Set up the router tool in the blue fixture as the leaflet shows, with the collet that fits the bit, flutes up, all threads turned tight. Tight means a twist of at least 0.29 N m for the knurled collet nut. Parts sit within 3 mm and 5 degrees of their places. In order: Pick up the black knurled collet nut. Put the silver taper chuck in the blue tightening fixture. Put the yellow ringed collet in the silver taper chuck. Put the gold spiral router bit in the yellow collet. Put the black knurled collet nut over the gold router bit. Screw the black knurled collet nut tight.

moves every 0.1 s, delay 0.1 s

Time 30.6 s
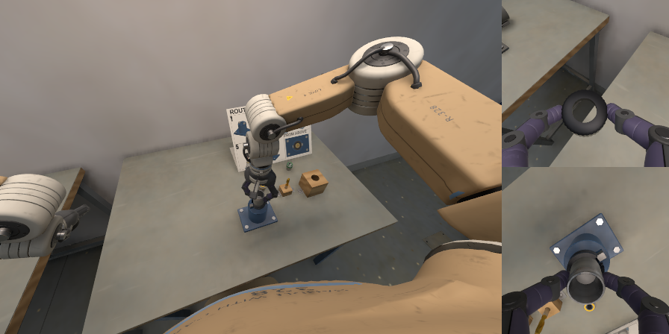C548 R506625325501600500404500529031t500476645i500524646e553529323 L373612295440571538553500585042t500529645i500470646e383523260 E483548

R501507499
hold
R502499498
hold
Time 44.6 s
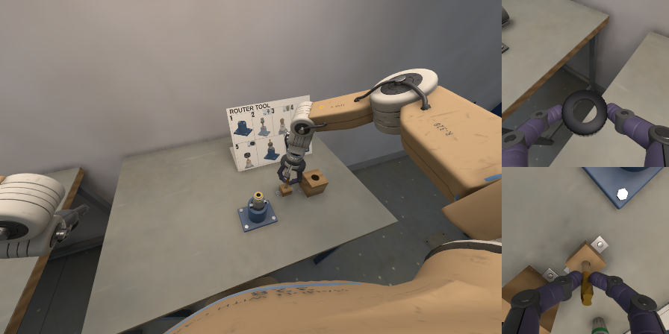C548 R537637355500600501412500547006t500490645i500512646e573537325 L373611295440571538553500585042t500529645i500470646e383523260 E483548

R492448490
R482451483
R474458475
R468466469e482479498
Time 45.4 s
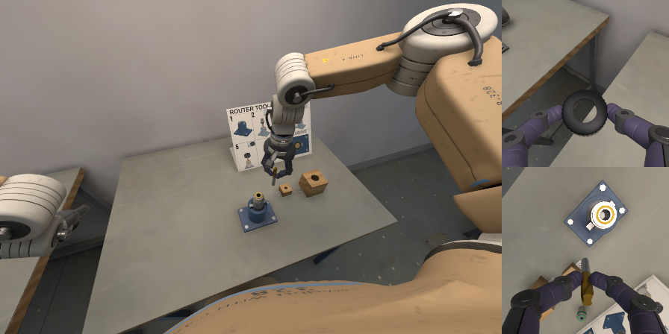C548 R515606335500600501412500547006t500490645i500512646e564516321 L373612295440571537553500585042t500529645i500470646e383523260 E483548

R470480470e473483492
R480495480
R490507489
R497508495
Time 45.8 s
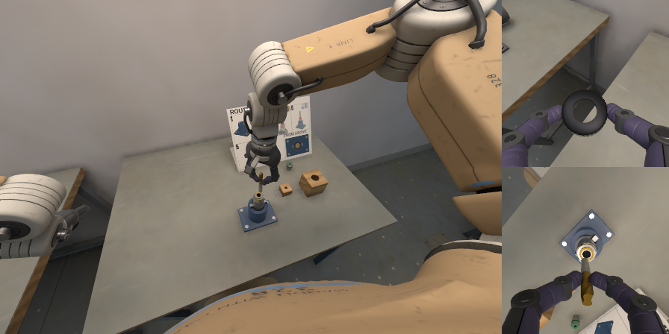C548 R506603326500600501412500547006t500490645i500512646e555513320 L373612295440571538553500585042t500529645i500470646e383523260 E483548

hold
R502499499
hold
hold
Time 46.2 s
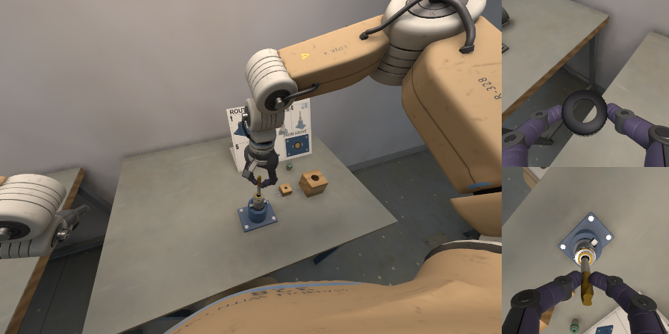C548 R505604326500600500412500547006t500490645i500512646e555513320 L373612295440571538553500585042t500529645i500470646e383523260 E483548

hold
hold
R502499500
hold
R502499499
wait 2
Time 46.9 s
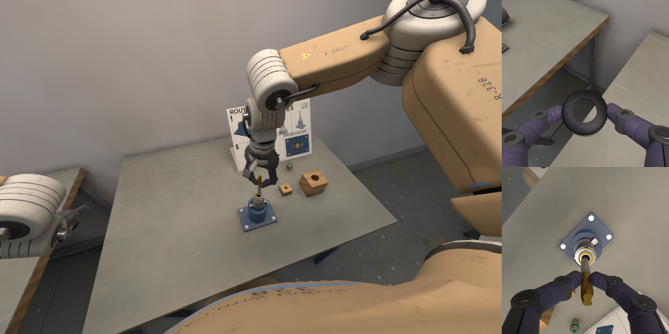C548 R506604326500600500412500547006t500490645i500512646e555514320 L373612295440571538553500585042t500529645i500470646e383523260 E483548

R501501498
R500503498
R500505499
R501505499
R502506499
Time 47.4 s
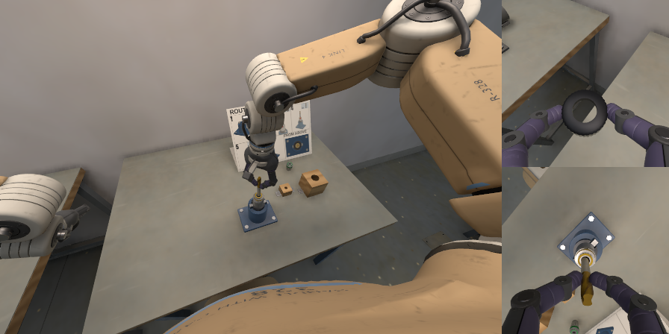C548 R505607326500600500412500547006t500490645i500512646e555515320 L373612295440571538553500585042t500529645i500470646e383523260 E483548

R502508498
R502512498
R502516499
R502517499
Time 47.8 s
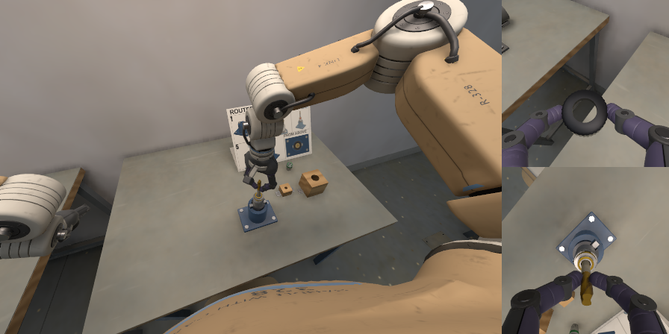C548 R506611325500600500412500547006t500490645i500512646e554519321 L373612295440571538553500585042t500529645i500470646e383523260 E483548

R502515498
R502508498
hold
hold
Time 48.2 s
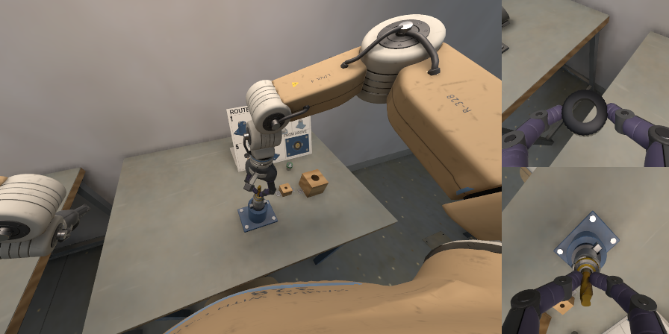C548 R506616325500600500412500547006t500490645i500512646e554522322 L373612295440571538553500585042t500529645i500470646e383523260 E483548

hold
Rt500513494i500479490
Rt500505498i500493497
Rt500499500i500501500
Rt500497500i500503500
Rt500495500i500504500
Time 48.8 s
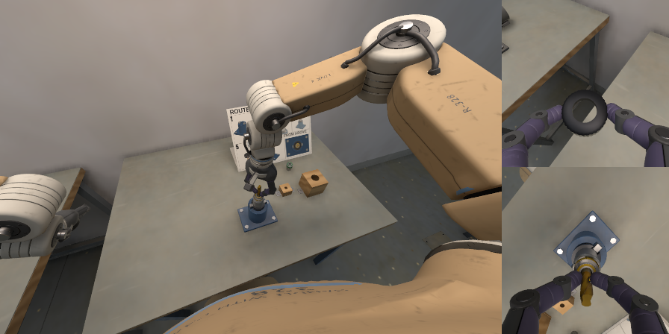C548 R506617326500600500412500547010t500488645i500514646e554522322 L373612295440571538553500585042t500529645i500470646e383523260 E483548

R501500499t500492500i500507500
hold
Rt500496501i500503501
R501496499
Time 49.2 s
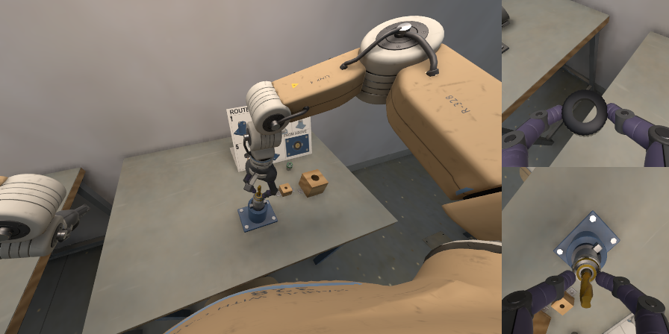C548 R506617325500600500412500547023t500480646i500520646e554522322 L373612295440571538553500585042t500529645i500470646e383523260 E483548

R501484499
R502471499e504480495
R505460500e508474493
R511460502e513475493
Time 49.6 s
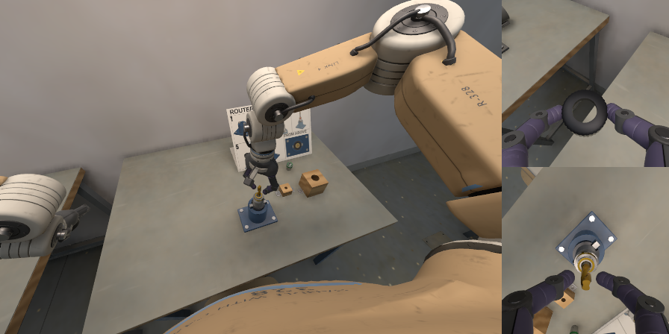C548 R506606326500600501412500547023t500480646i500520647e556515320 L373612295440571538553500585042t500529645i500470646e383523260 E483548

R523481505
R533506509
R535520510
R530522508
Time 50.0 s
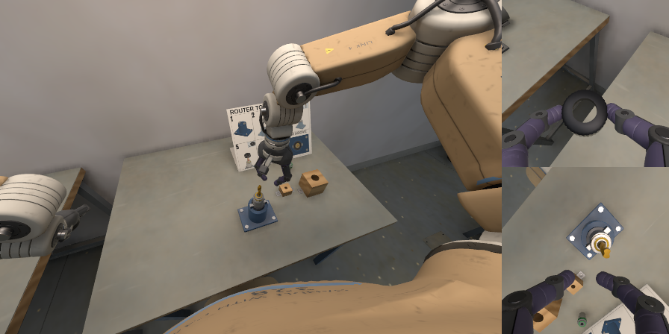C548 R518606329500600500412500547023t500480646i500520647e567514321 L373612295440571538553500585042t500529645i500470646e383523260 E483548

R522518505
R515512503
R507505500500500500500
R502500499
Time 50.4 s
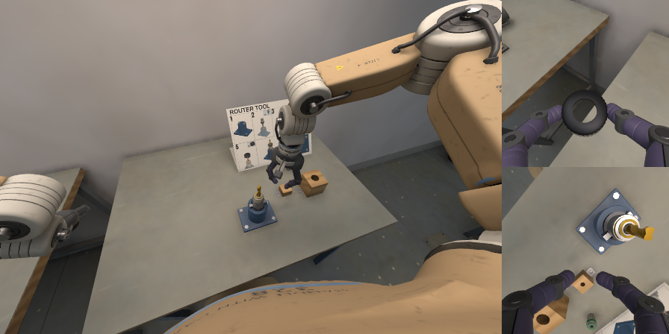C548 R524612331500600500412500547023t500480646i500520647e572518322 L373612295440571538553500585042t500529645i500470646e383523260 E483548

hold
R501499499
B500499500
B500492500
B500478500
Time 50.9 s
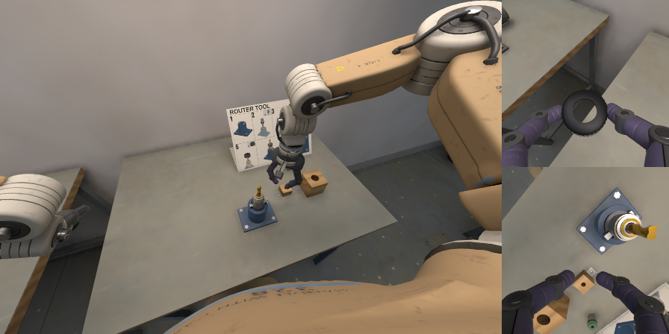C548 R525612331500600500412500547023t500480646i500520647e573518322 L373612295440571538553500585042t500529645i500470646e384523261 E483548

B500464501
B500452501
B500445500
B500442500
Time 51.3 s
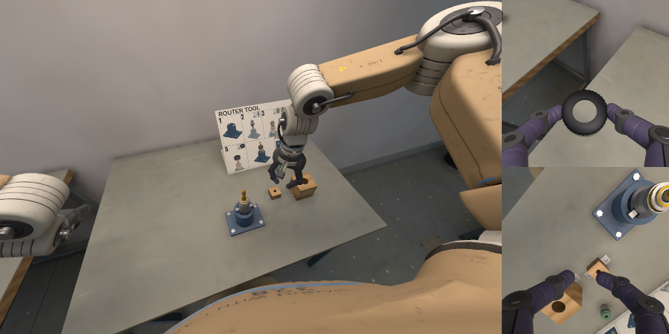C548 R525612332500600500412500547023t500480646i500520647e573518322 L374611296440571538553500585042t500529645i500470646e384523261 E483548

B500444500
B500453500
B500465500
B500478500
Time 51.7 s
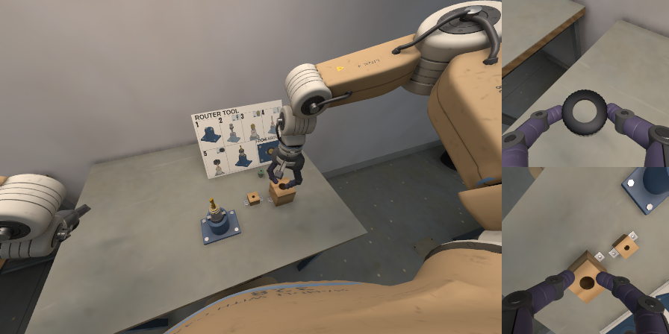C548 R523612331500600500412500547023t500480646i500520647e569518321 L372611295440571537553500585042t500529645i500470646e380523259 E483548

hold
hold
hold
hold
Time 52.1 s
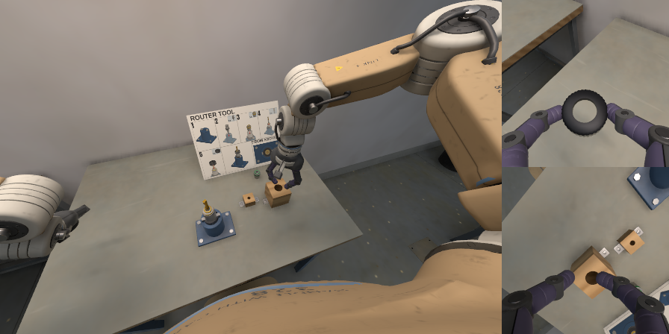C548 R524612331500600500412500547023t500480646i500520647e572518322 L373612295440571537553500585042t500529645i500470646e383523260 E483548

hold
hold
hold
hold
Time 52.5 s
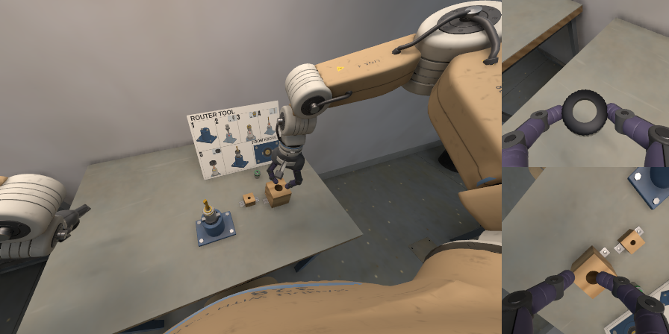C548 R524612331500600500412500547023t500480646i500520647e572518322 L373612295440571538553500585042t500529645i500470646e383523260 E483548

L519496502500507500500e516490511
L538493505500513500500e536480523
L549491506500517500500e547477525
L554491507500519500500e548482522
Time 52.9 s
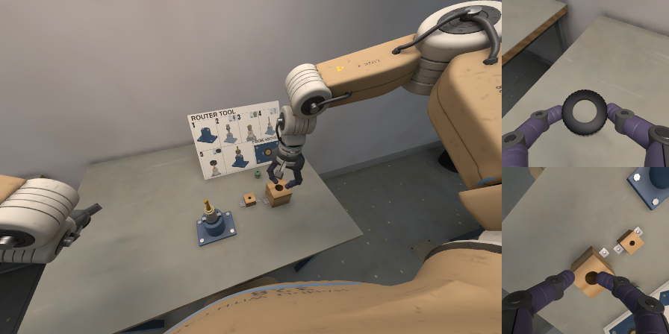C548 R524612331500600500412500547023t500480646i500520647e572518322 L386610298447571547566500575042t500529645i500470646e396516268 E483548

L554491507500519500500e548485517
L553492507500519500500e543488513
L553492507500520500500e536491508
L554492507500520500500e536488504
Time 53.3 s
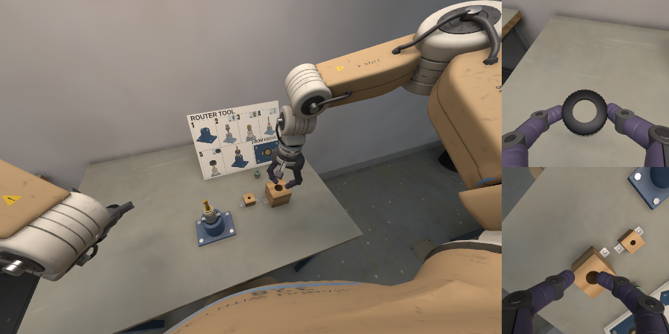C548 R524612331500600500412500547023t500480646i500520647e572518322 L409607302463570560585500553042t500529645i500470646e416511274 E483548

L553492507500519500500e529488501
L554492507500520500500e520491499
L552492507500520499500e509494497
L552492508500520499500e500497498
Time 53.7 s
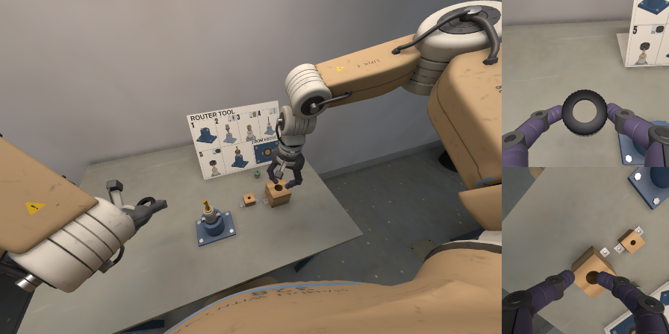C548 R524612331500600500412500547023t500480646i500520647e571518322 L435604307484571569597500522042t500529645i500470646e428507274 E483548

L553491508500520499500e491502500
L553491508500520499500
L549492507500520499500
L542493506500519499500
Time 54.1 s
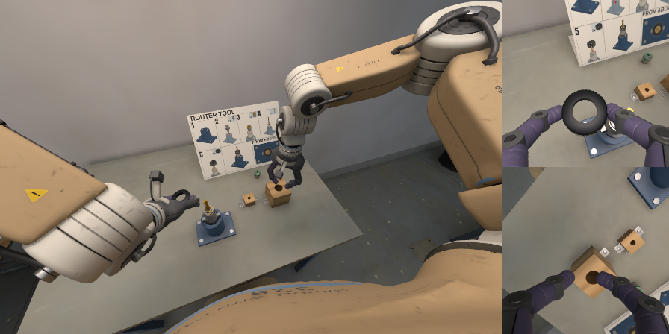C548 R524612331500600500412500547023t500480646i500520647e572518322 L455601311502571570600500497042t500529645i500470646e426507275 E483548

L530499504501516499500
L517504502501512499500
L507503500
hold
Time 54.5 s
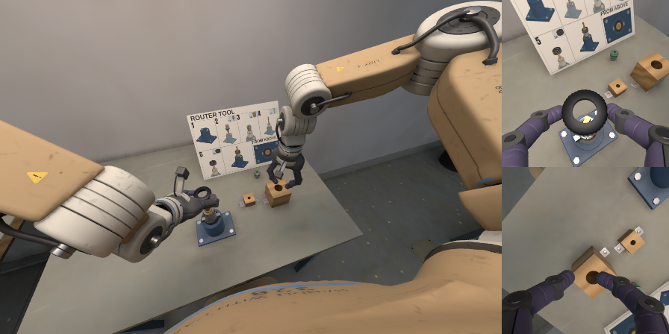C548 R524612331500600500412500547023t500480646i500520647e572518322 L465602313514571569598500480042t500529645i500470646e420512276 E483548

hold
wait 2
L499499498
L500499497
L500499497
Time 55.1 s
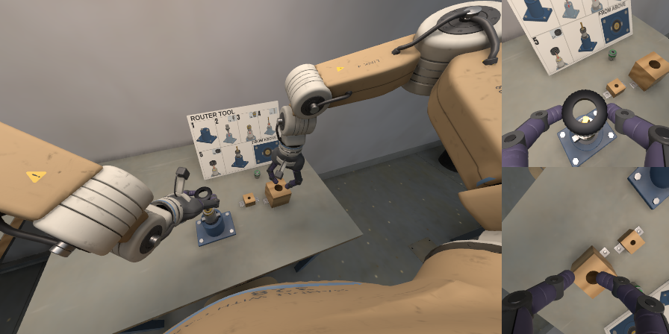C548 R524612331500600500412500547023t500480646i500520647e572518322 L465602313515571569598500480042t500529645i500470646e419512276 E483548

hold
hold
L498511496
L497523494
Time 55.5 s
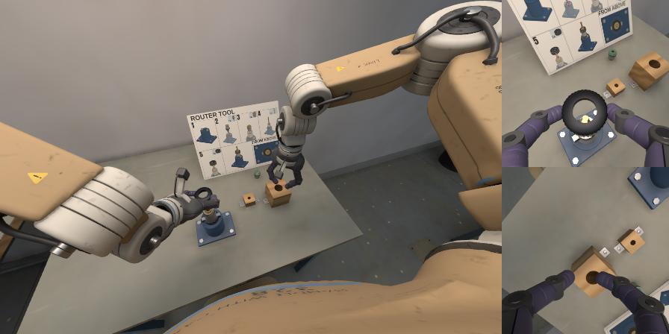C548 R524612331500600500412500547023t500480646i500520647e572518322 L465603313515570569598500480042t500529645i500470646e419514276 E483548

L498531495500501501500e499529509
L499531497
L500524498500500500500
L500517497
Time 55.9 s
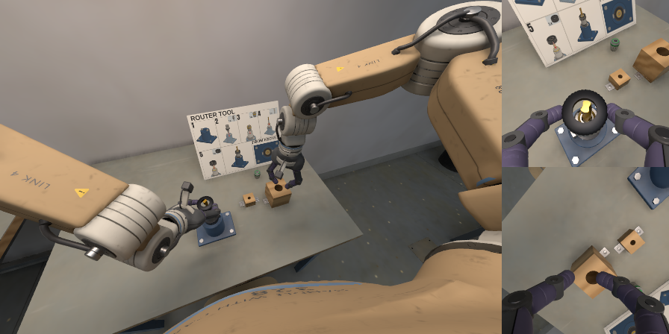C548 R524612331500600500412500547023t500480646i500520647e572518322 L464616312515571569598500479042t500529645i500470646e419526280 E483548

L500512497
L500509497
hold
L500500497
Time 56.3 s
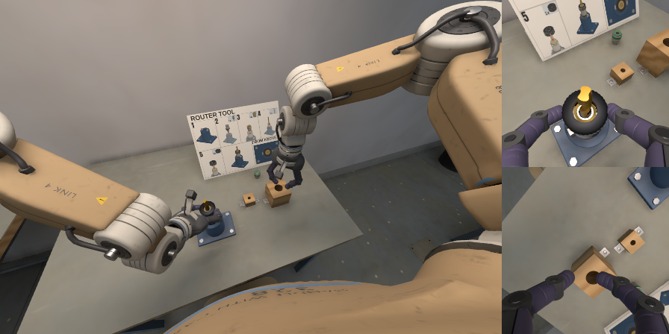C548 R524612331500600500412500547023t500480646i500520647e572518322 L464622312515571569598500479042t500529645i500470646e419530280 E483548

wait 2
L500500497t500484496i500527491
Lt500499500i500501500
Lt500502500i500498500
Lt500504500i500496500
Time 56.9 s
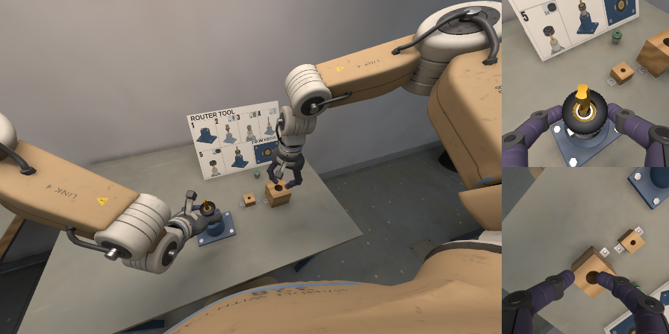C548 R524612331500600500412500547023t500480646i500520647e572518322 L464622312515571569598500479045t500530646i500469646e418530280 E483548

Lt500506500i500495500
Lt500506500i500495500
hold
Li500498500
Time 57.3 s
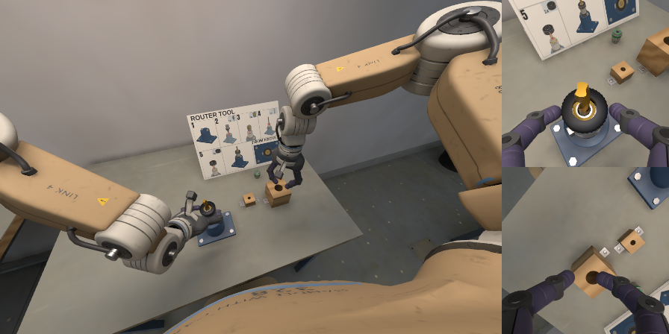C548 R524612331500600500412500547023t500480646i500520647e572518322 L464622311515571569598500479056t500537646i500464646e418531280 E483548

L501499498499494500500
L501499498497484500500
L503498499496475500500
L503496500497475501500
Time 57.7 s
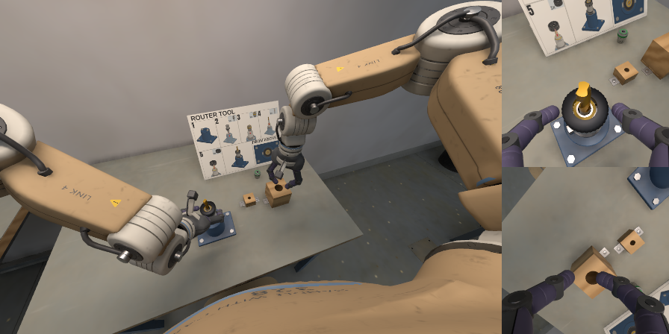C548 R524612331500600500412500547023t500480646i500520647e572518322 L465622312502574568600499499058t500538645i500463646e431532282 E483548

L501497499498484501500
L499498498
hold
hold
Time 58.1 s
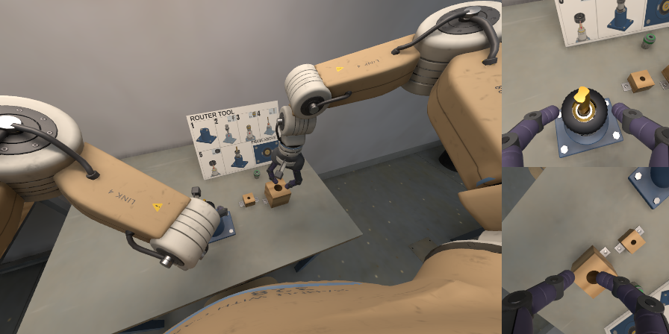C548 R524612331500600500412500547023t500480646i500520647e571518322 L464622312492575566599500513058t500538645i500463646e437532282 E483548

hold
hold
hold
L499498499493500500500e486488499
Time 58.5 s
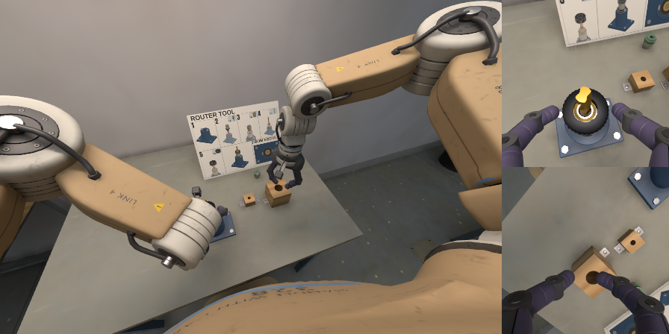C548 R524612331500600500412500547023t500480646i500520647e571518322 L464622312492575566599500513058t500538645i500463646e437532282 E483548

L498497500484500499500
L499496501478500497500e466484498
L500496502475499496500
L501496503474496495500
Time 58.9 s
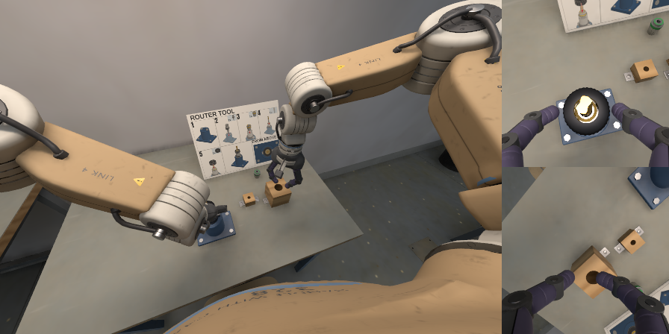C548 R524612331500600500412500547023t500480646i500520647e571518322 L464621312493588546599501513058t500538645i500463646e427526281 E483548

L501497502474491495500
L501496501477480493500
L500497501481468492500
L499498500487457493500
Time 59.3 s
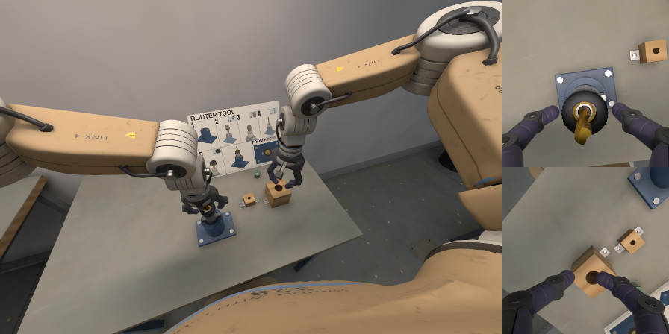C548 R524612331500600500412500547023t500480646i500520647e572518322 L465621312497599511594499535058t500538645i500463646e426528281 E483548

L499499499493450495500e503507501
L499499498498446498500
L499498498500446500500e501501500
L499499498500446500500e502499500
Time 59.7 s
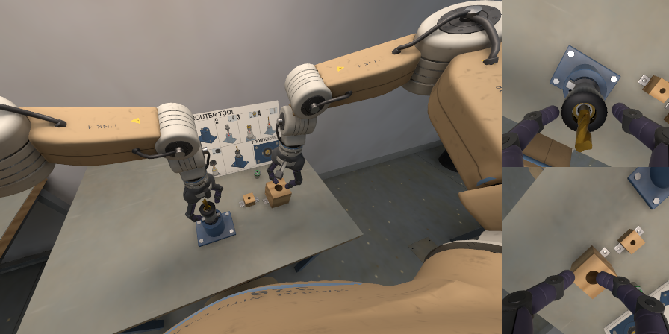C548 R524612331500600500412500547023t500480646i500520647e572518322 L465621312500600500545500589058t500538645i500463646e426530281 E483548

L499499499500446500500e502498500
L499499499500446500500e500499500
L499499498501446500500e501500500
L499498498501445500500
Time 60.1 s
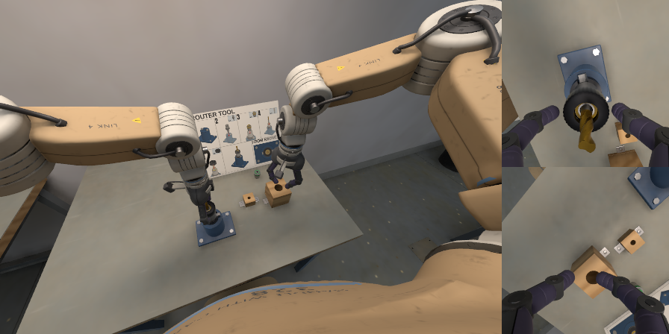C548 R524611331500600500412500547023t500480646i500520647e572518322 L465621312499600500458500591058t500538645i500463646e426529281 E483548

L499498498500445499500e500500500
L499499498500446499500
L500499498500446500500e501500500
L499499498500446500500e503498500
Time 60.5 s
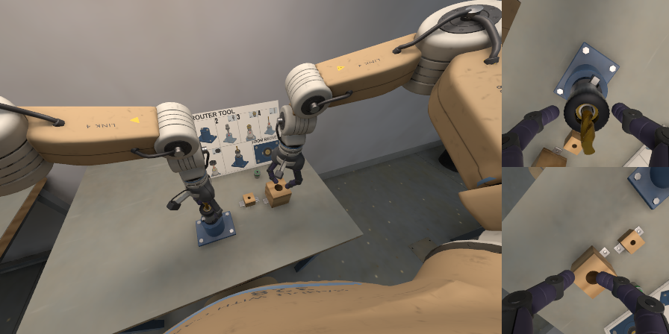C548 R524611331500600500412500547023t500480646i500520647e572518322 L465620312500600500405500531058t500538645i500463646e426530281 E483548

L500498498500446500500
L499499498500445500500e500500500
L499500498500445499500
L499498499501446499500e501499500
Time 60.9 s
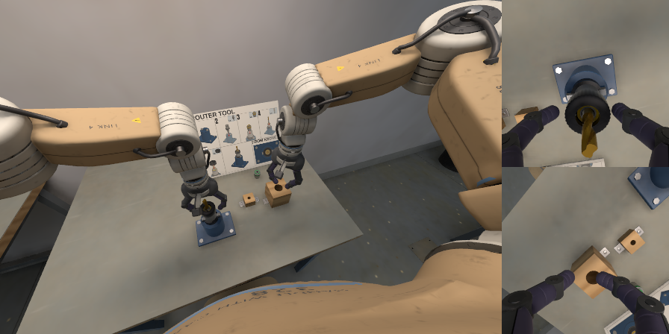C548 R524611331500600500412500547023t500480646i500520647e572518322 L465620312500600500412500453058t500538645i500463646e426530281 E483548

L499498499500445500500e502497500
L500499498500447500500
L500499498500450500500t500494500i500506500e499508501
L499499498500467500500t500488500i500512500
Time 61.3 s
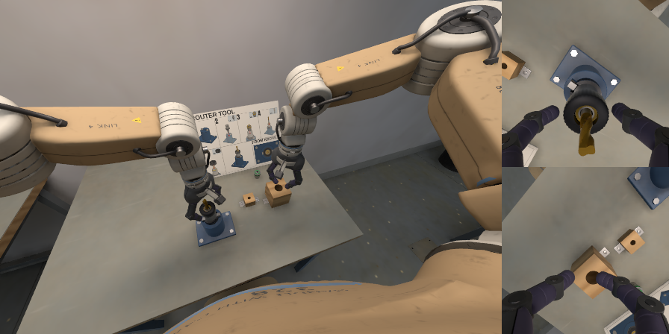C548 R524612331500600500412500547023t500480646i500520647e572518322 L465621312500600500470500404057t500537646i500463646e426531281 E483548

Lt500498500i500501500
Lt500492499i500514498
L499499498501500500500t500480494i500530490
Lt500468488i500545479
